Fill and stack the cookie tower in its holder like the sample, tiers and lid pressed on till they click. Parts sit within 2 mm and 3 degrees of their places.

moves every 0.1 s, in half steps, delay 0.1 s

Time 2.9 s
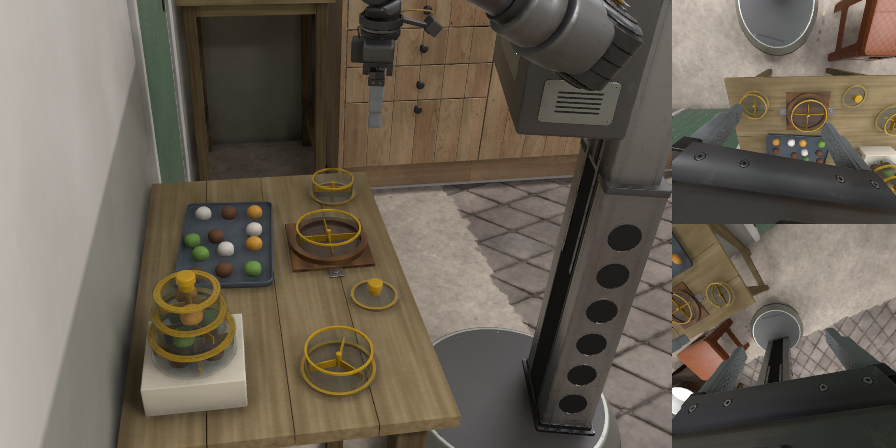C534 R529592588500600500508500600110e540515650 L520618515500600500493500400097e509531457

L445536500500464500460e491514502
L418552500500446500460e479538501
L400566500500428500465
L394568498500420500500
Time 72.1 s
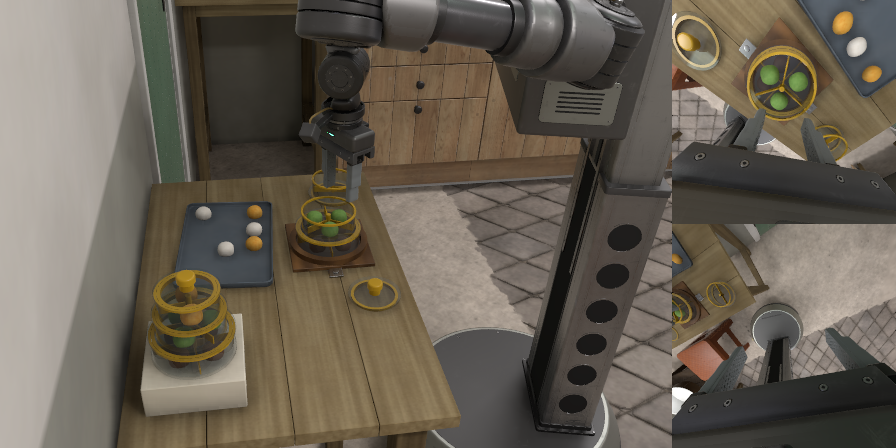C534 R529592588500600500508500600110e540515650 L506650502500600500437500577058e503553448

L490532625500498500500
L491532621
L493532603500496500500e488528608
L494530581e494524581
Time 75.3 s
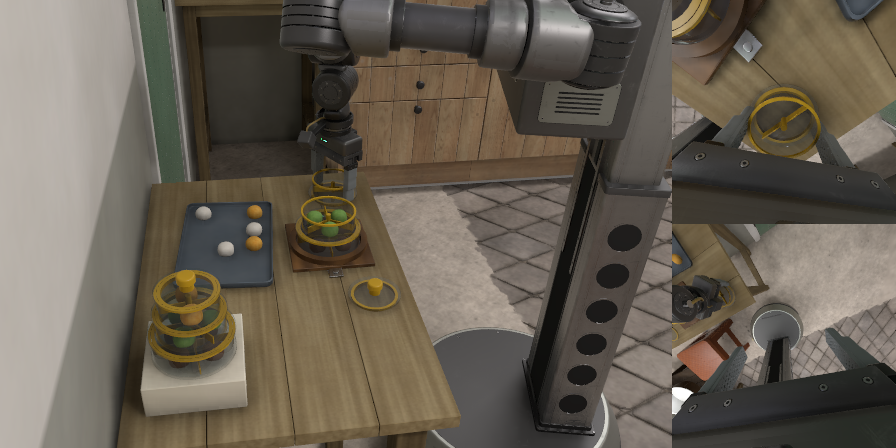C534 R529592588500600500508500600110e540515650 L503670536500600500434500576081e496570484

L500462498500502500500
L499432485500518500500
L500418471500538500500e508424465
L499420452500562500500
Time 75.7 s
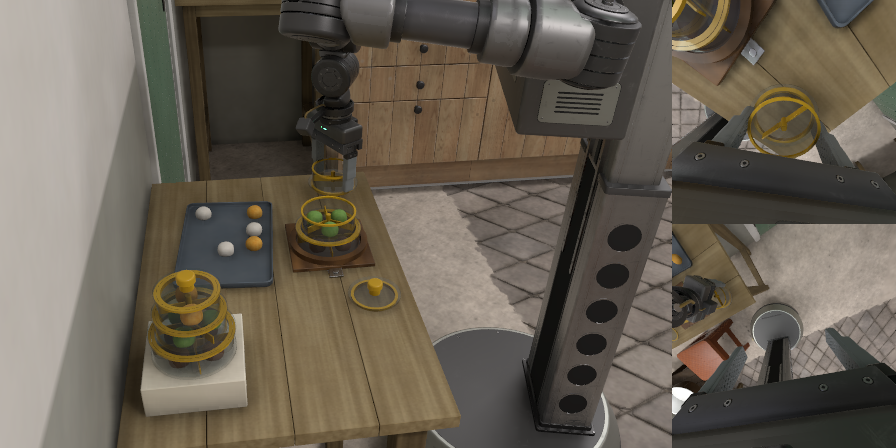C534 R529592588500600500508500600110e540515650 L503661534500600500440500580081e496565482

L499436434500582500500
L496458417500592498500
L495468405498594498500
L495478396498594500500e524468403
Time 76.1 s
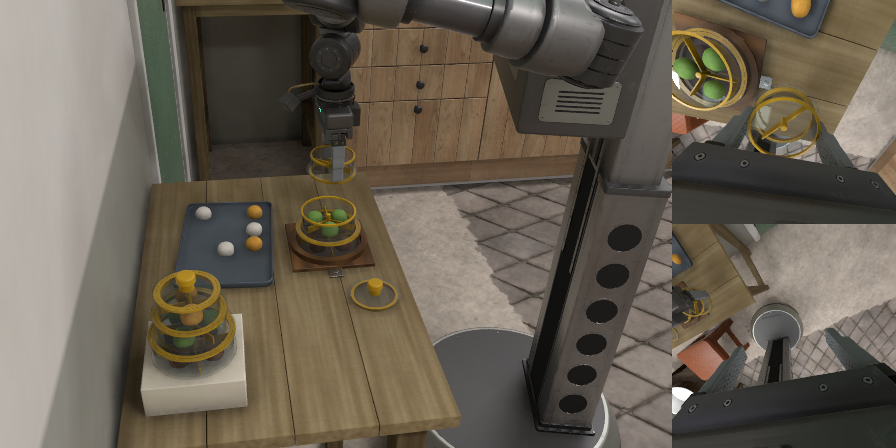C534 R529592588500600500508500600110e540515650 L502649519500600500497500600081e500550465

L498484393500592500500e530476398
L498488393500584500500e534482397
L496494401500572500500e534490405
L497502425500556500500
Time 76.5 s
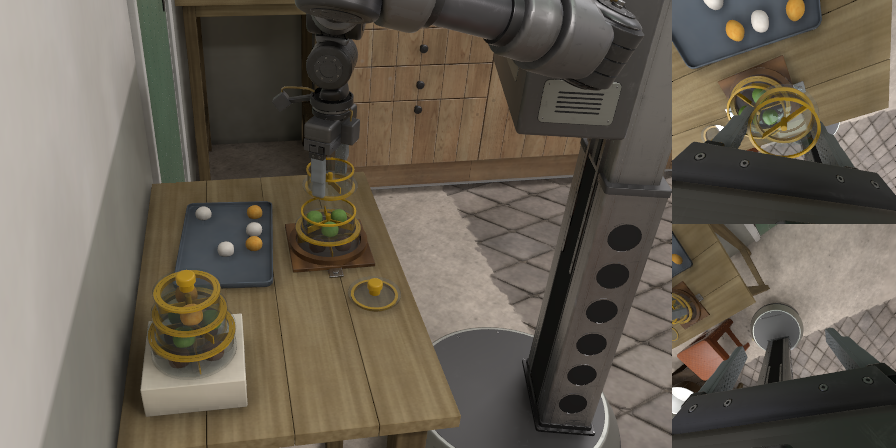C534 R529592588500600500508500600110e540515650 L501647501500600500546500589081e504547450

L499506452500546500500
L499506479498528500500
hold
L500500500
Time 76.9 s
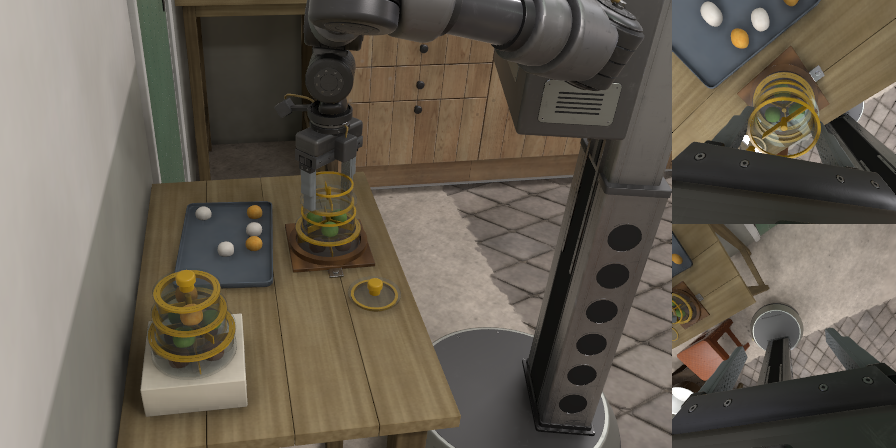C534 R529592588500600500508500600110e540515650 L501648492500600500567500574081e508547440

hold
hold
hold
hold
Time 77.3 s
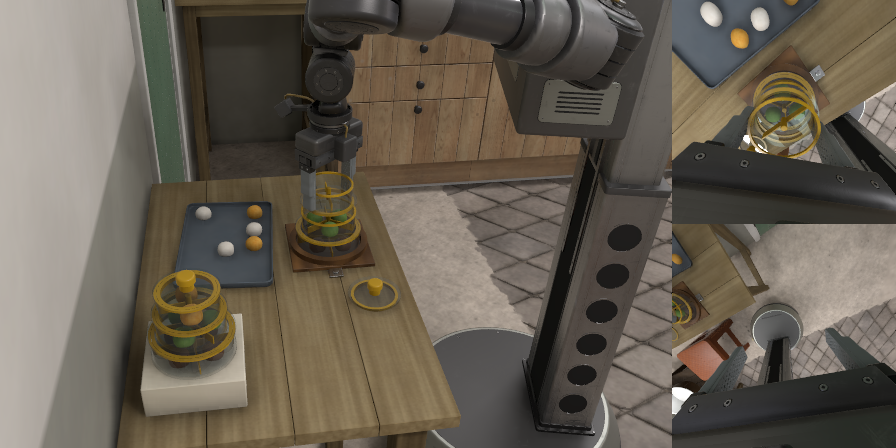C534 R529592588500600500508500600110e540515650 L501648492500600500567500574081e508547440

hold
hold
L500510500
L502518498
L502522498
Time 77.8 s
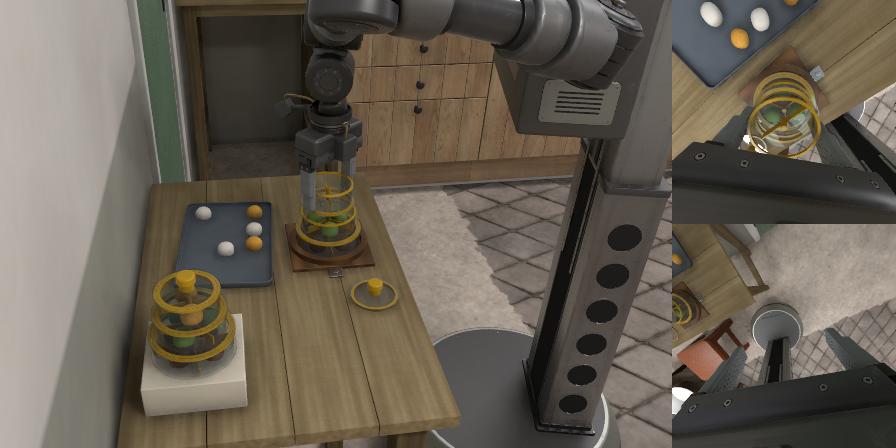C534 R529592588500600500508500600110e540515650 L501648492500600500567500574081e508548440

L500518500
L500516500
L500514500
L500516500
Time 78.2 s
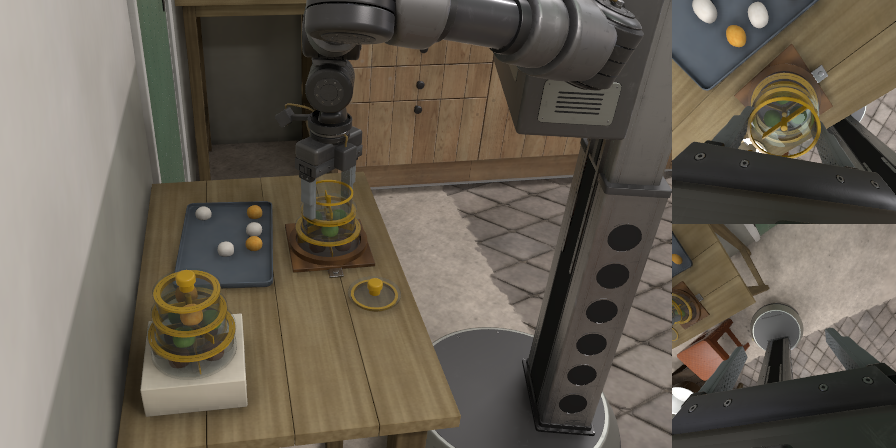C534 R529592588500600500508500600110e540515650 L501652492500600500567500574081e507551441

L500520500
L500526500
L500530500
hold
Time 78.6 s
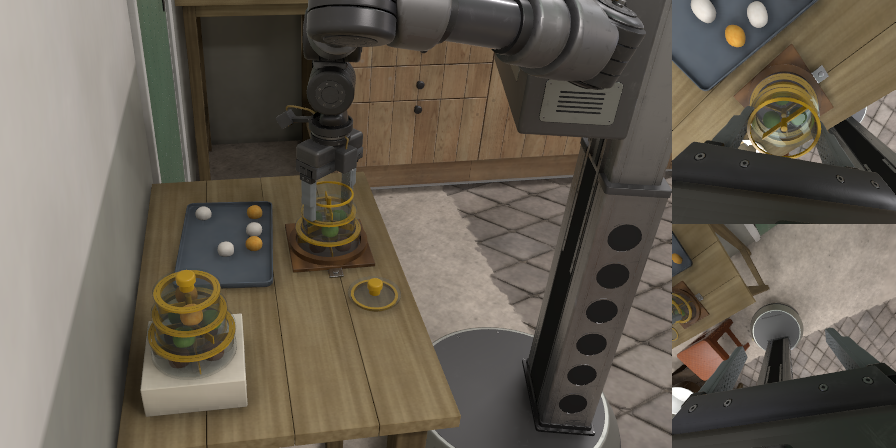C534 R529592588499600500508500600110e540515650 L501653492499600500567501574081e506552441

L500530500
hold
hold
L500518500
L500508500
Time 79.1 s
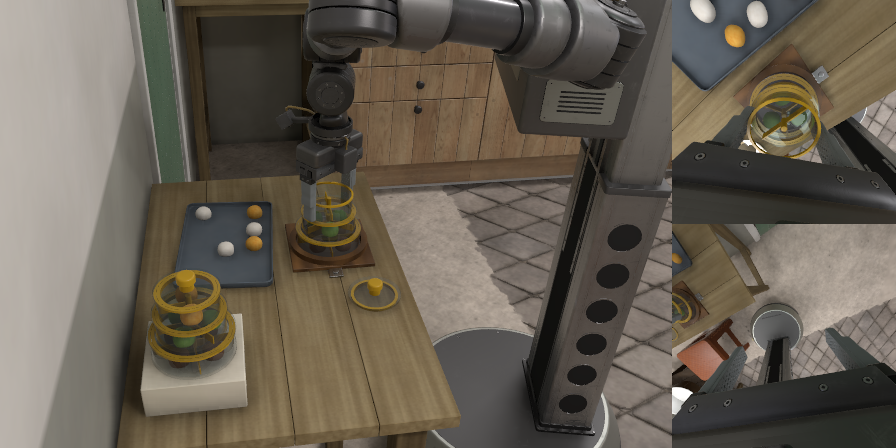C534 R529592588499600500508500600110e540515650 L501653492499600500567501574081e506552440

L500504500
L500500500
hold
L500500500500500500510
hold
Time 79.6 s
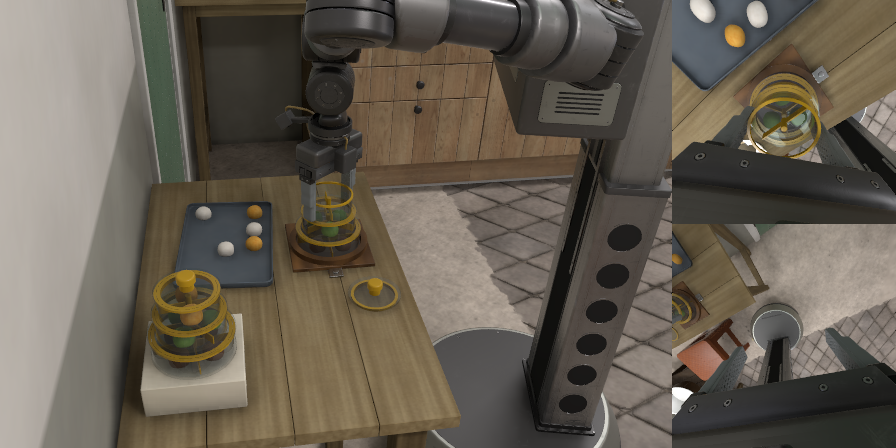C534 R529592588500600500508500600110e540515650 L501653492500600500567500574081e506552440

hold
hold
hold
hold
L500482500
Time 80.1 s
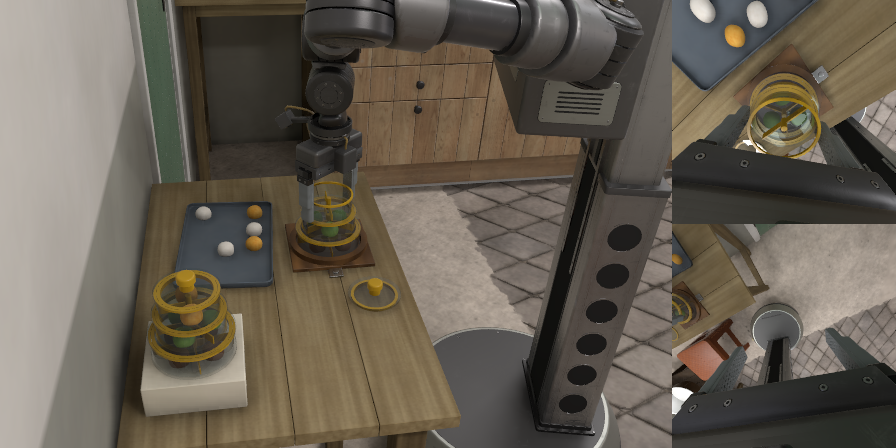C534 R529592588500600500508500600110e540515650 L501653492500600500567500574091e506552440

L500464500
L500442500e518452494
L498438502500500500460
L480452514500492500460
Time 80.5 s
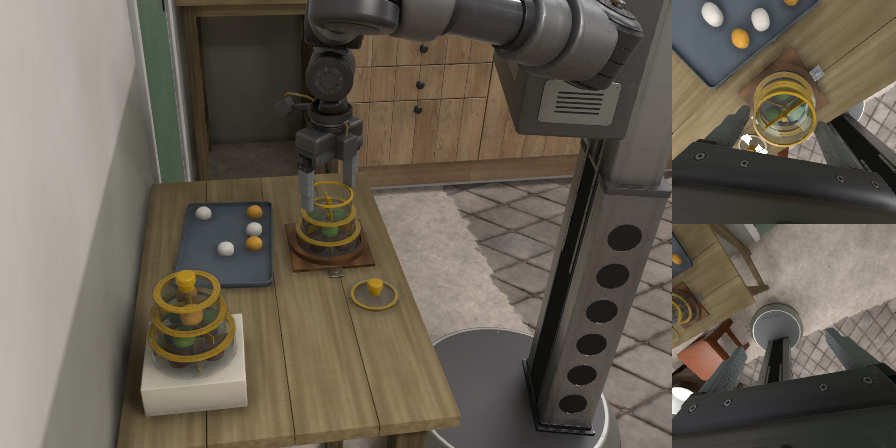C534 R529592588500600500508500600110e540515650 L501645492500600500567500574091e508547440

L458480529500484498460
L428508547500476498460
L408528559500474500467
L399540565500472500500
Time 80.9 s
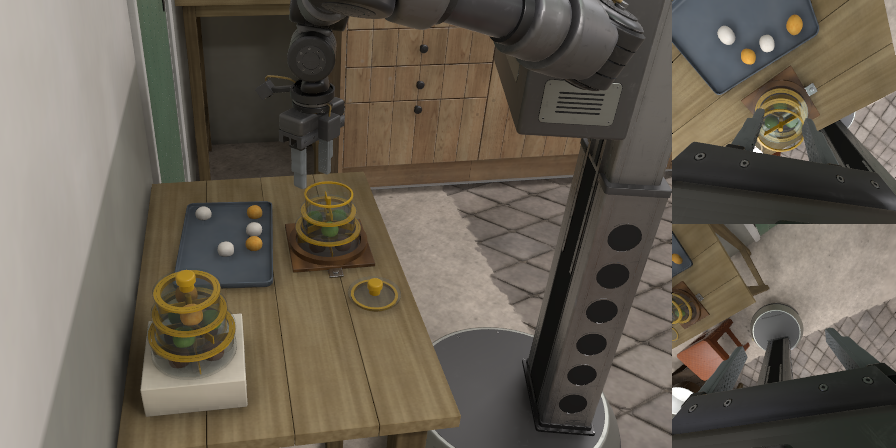C534 R529592588500600500508500600110e540515650 L492642498501600500558499581046e508544444

L403546566500472502500e463540590
L408558561500468502500
L420570552500468502500
L444572537500474502500
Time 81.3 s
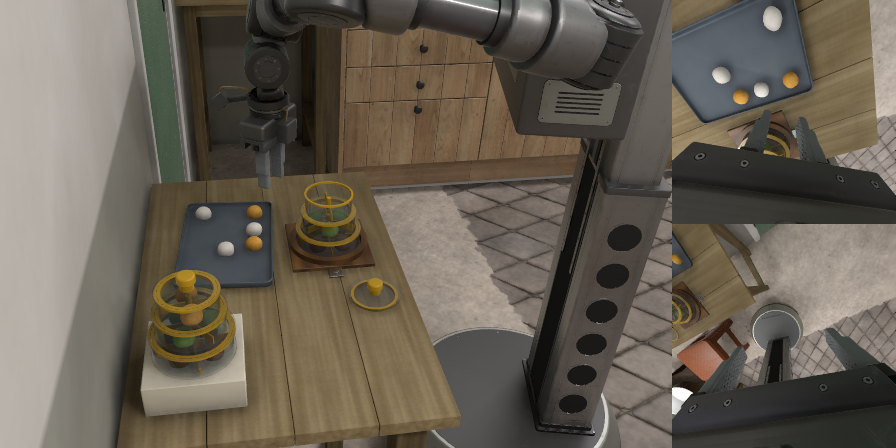C534 R529592588500600500508500600110e540515650 L472654512501600500539500592035e499555465

L469564520500484502500
L488542508
L496522501
hold
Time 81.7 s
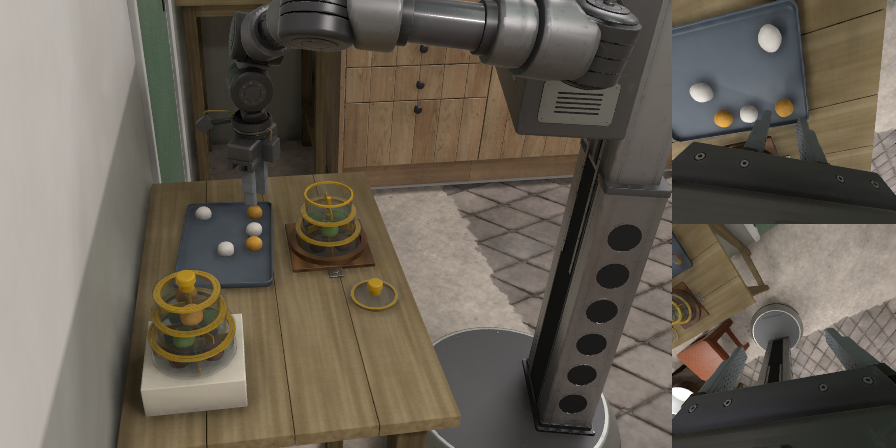C534 R528592588500600500508500600110e540515650 L468662514501600500532500595035e497562470

hold
hold
hold
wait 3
L500510498
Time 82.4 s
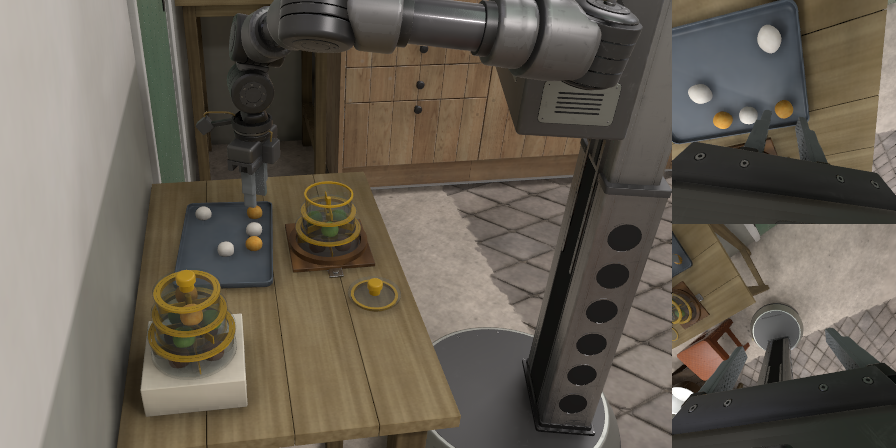C534 R529592588500600500508500600110e540515650 L468663514500600500532500595035e497563470

L500522498
L501532496
L500532498500500500497
L500526500502500500496
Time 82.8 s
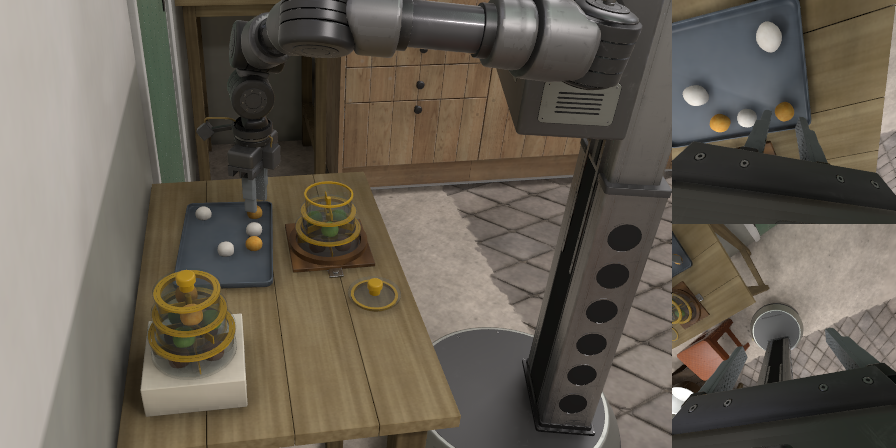C534 R529592588500600500508500600110e540515650 L468666514500600500532500595035e497565470

L502520502
L500510500500500500497
hold
L500500500500500500497
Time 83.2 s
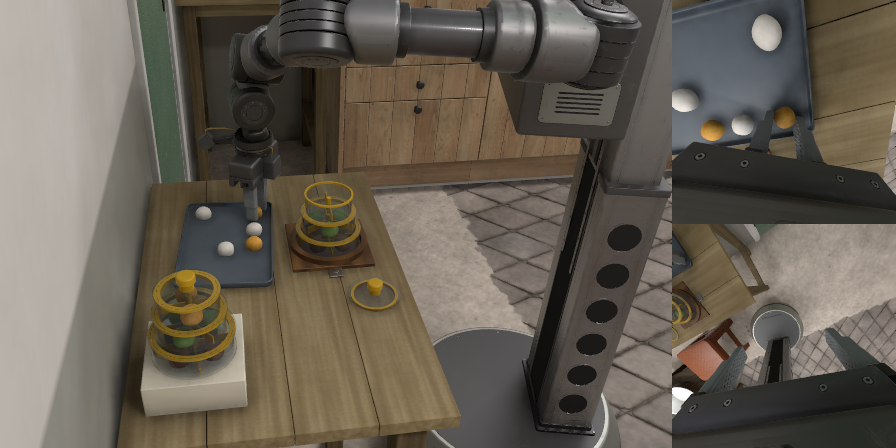C534 R529592588500600500508500600110e540515650 L468670514500600500532500595028e496568470

hold
hold
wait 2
L500482500
L502460498
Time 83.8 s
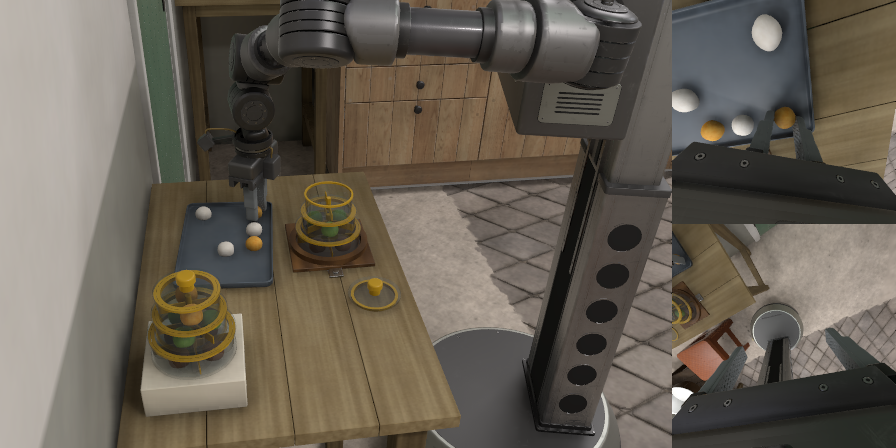C534 R529592588500600500508500600110e540515650 L468670514500600500532500595027e496568470

L507426495500494500500
L520406486500488500500e513430468
L540400468500476500500
L565410449500468500500
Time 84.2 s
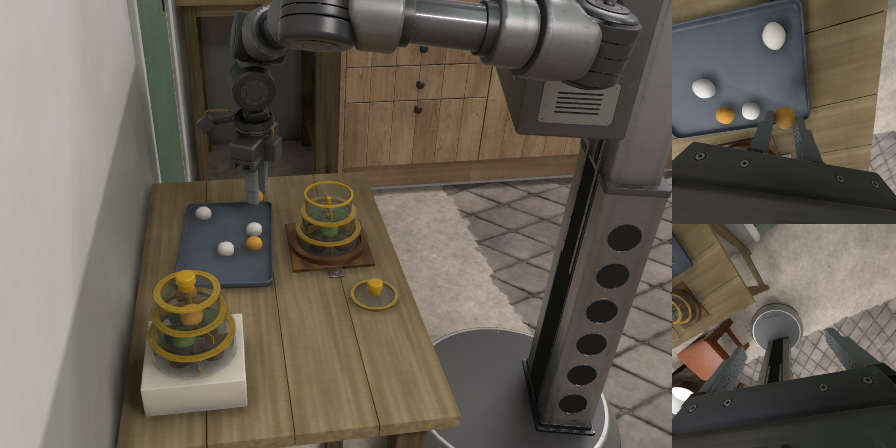C534 R529592588500600500508500600110e540515650 L469659513500600500529500596027e498560466

L582430437500466498500
L590440430500466498500
L592458431498464498500
L587474434498462498500e537480420
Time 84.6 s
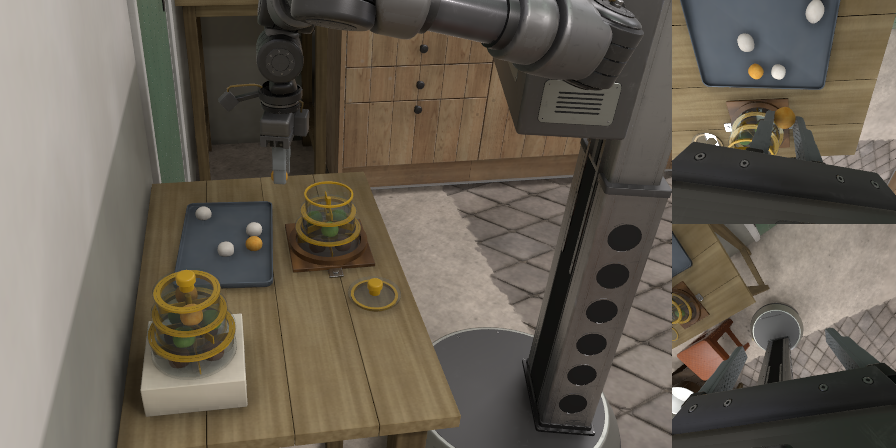C534 R529592588500600500508500600110e540515650 L483644502499600501508499600027e504549450

L567500450498466498500e526496442
L544520467500474498500e514508466
L522526485e503514486
L507516495e499510496
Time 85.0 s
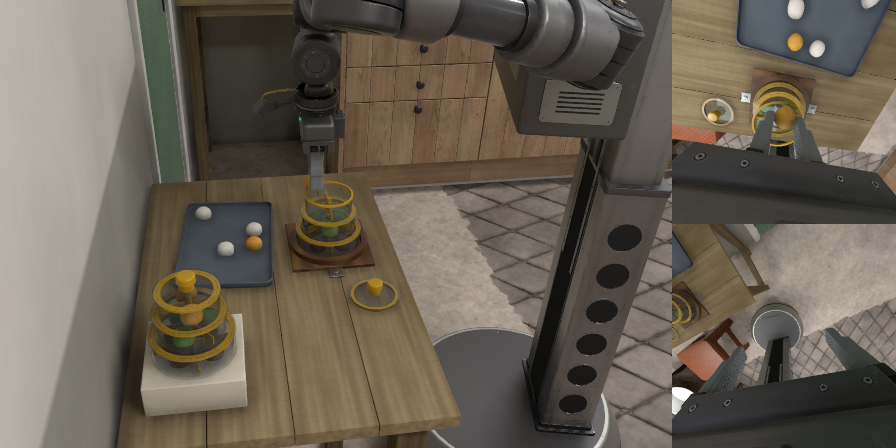C534 R529592588500600500508500600110e540515650 L496642492500600500486500599027e509548438

L500506500498500500500e496508501
L500500500e498502502
hold
hold
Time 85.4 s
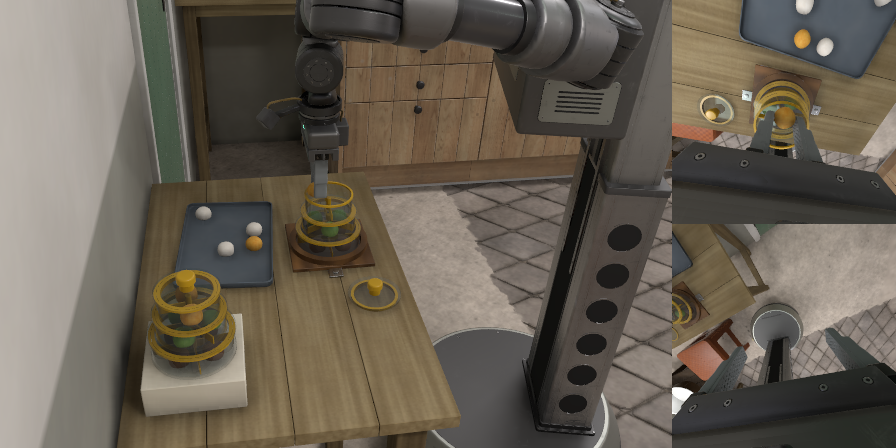C534 R529592588500600500508500600110e540515650 L497644491500600500484500599027e509549437

hold
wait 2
L502506500
L502516500
L502528500
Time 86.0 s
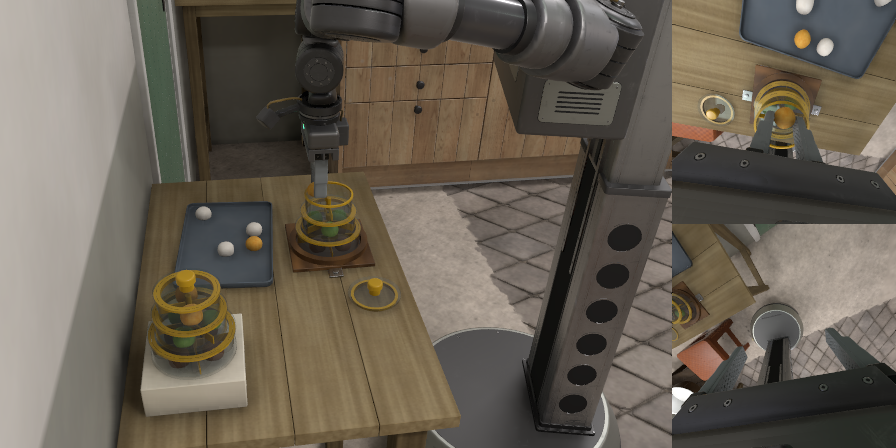C534 R529592588500600500508500600110e540515650 L497644491500600500484500599027e509549437

L500534500
L500532500
L500524500
L500514500
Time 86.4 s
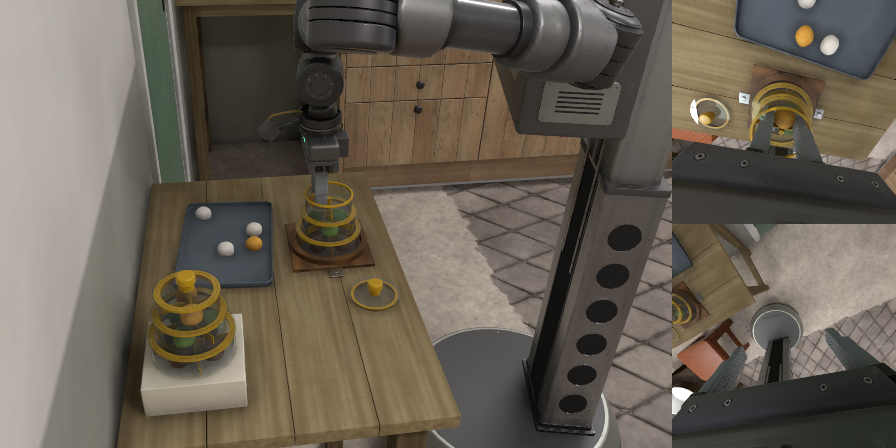C534 R529592588500600500508500600110e540515650 L497650491500600500484500599027e507554438

L500508500500498500503
hold
hold
hold
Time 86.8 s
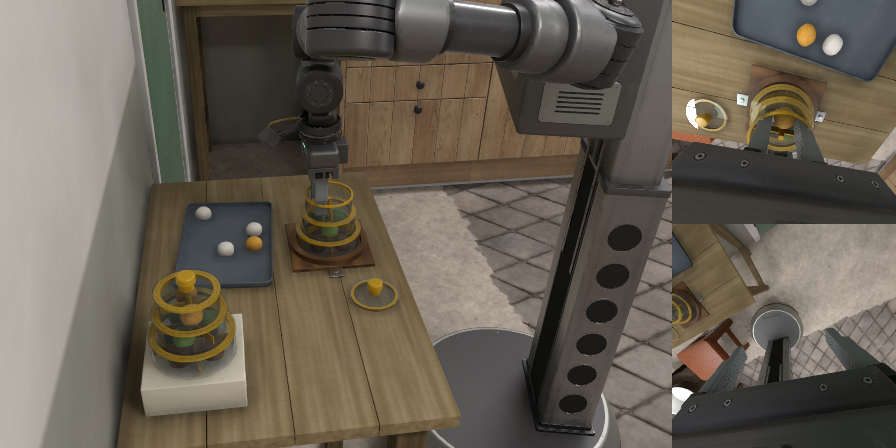C534 R529592588500600500508500600110e540515650 L497652492500600500484500599030e507555438

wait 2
L502490500
L502478500
L500470500
L500466500
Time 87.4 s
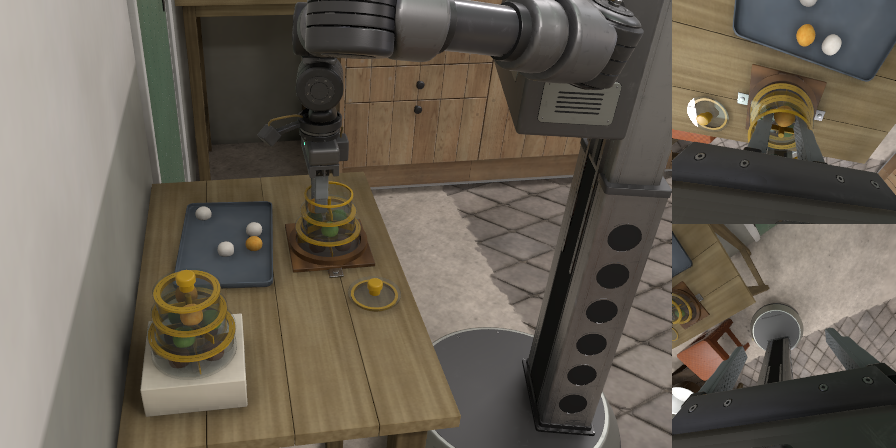C534 R529592588500600500508500600110e540515650 L497650492500600500484500599030e507554438

L500456500
L498448500500500500504
L486458497500490500500e511470496
L470482495500478500500e504486501
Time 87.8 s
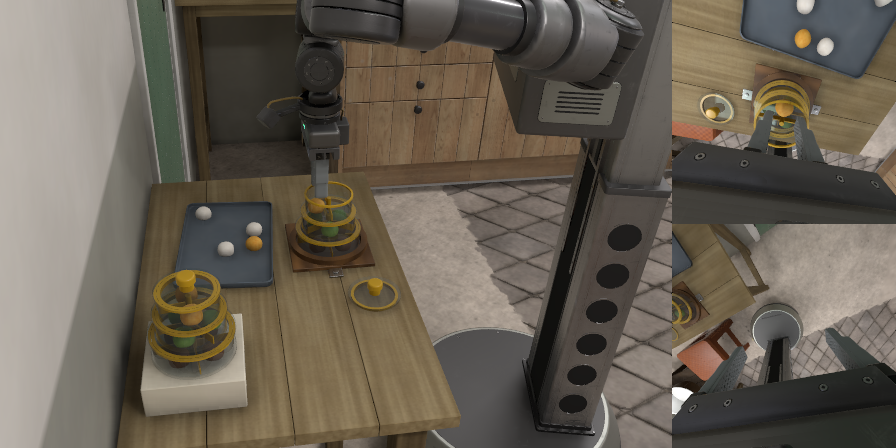C534 R529592588500600500508500600110e540515650 L497642492500600500484500599030e509549437

L438516494500466500500e491512510
L413544492500460500500e481532518
L398564489500456500500
L398574487500452500500
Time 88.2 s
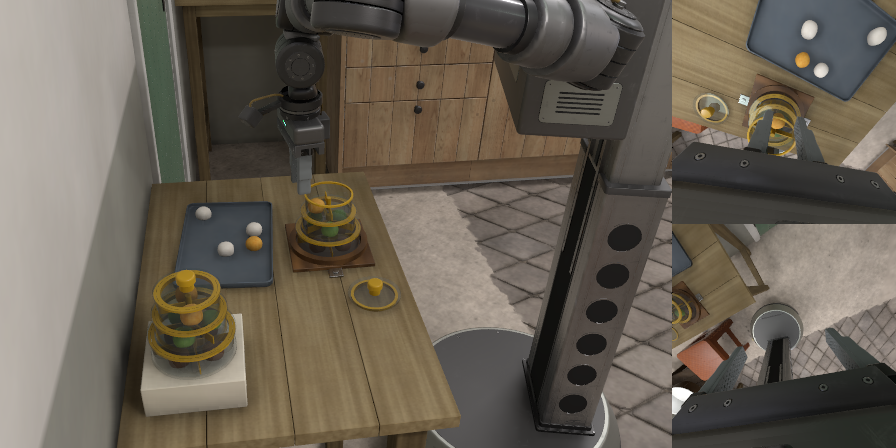C534 R529592588500600500508500600110e540515650 L487643491500600500465500594034e508550439

L414580491500452502500
L438578492500456502500
L464562496500472502500
L484542498
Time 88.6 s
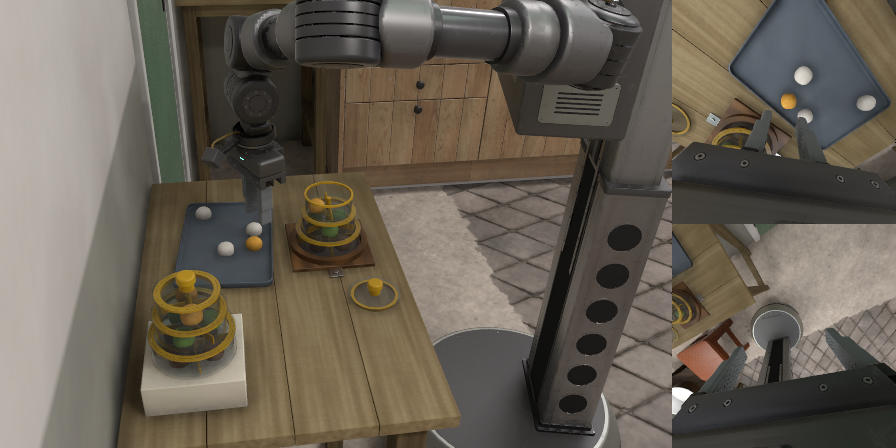C534 R529592588500600500508500600110e540515650 L470657489501600500439500579034e503561444

L496518499
hold
L500500500
hold
